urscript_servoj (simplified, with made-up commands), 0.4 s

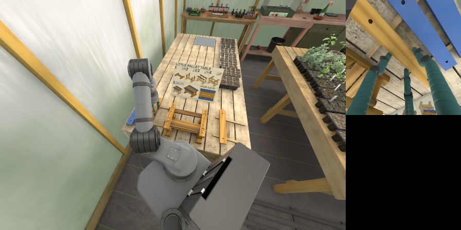R joints -19 59 50 98 -8 36 12, 516 -200 69, 1 1 -100, 89 46 2, 71. Torso joints 788. Base. Camera -9 116 834, 41 -42 -81, -72 -70 0
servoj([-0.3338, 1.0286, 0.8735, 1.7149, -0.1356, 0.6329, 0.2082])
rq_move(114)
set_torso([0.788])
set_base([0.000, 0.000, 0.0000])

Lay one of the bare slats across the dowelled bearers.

servoj([-0.3367, 1.0922, 0.6212, 1.8038, -0.2052, 0.8271, 0.4040])
rq_move(132)
set_base([0.000, 0.000, 0.0002])
